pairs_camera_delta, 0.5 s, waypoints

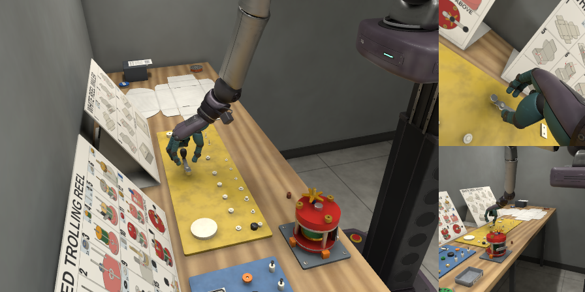R -97 38 1005, -7 86 50, -96 7 -26, 33, tips 15 23 124, 24 71 125, 6 71 125, -10 40 66, -22 39 60. Base. Camera 614, -3 -85 -53

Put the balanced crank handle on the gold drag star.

position x=+0 y=+24 z=+14 rotation rx=+0.0 ry=+0.0 rz=+0.1 grip=+1 thumb thumb_x=+0 thumb_y=+0 thumb_z=+0 index index_x=+0 index_y=+0 index_z=+0 middle middle_x=+0 middle_y=+0 middle_z=+0 ring ring_x=+0 ring_y=+0 ring_z=+0 little little_x=+0 little_y=+0 little_z=-1
